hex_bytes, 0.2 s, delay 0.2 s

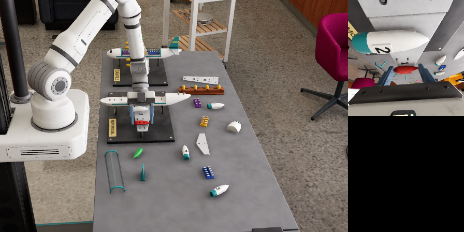R -81 983 1426, 9 77 -63, 99 0 15, 67. Base. Camera 1073, 3 55 83, 100 -5 0

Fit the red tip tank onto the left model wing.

7B87FB79A8B99937976E4800800800
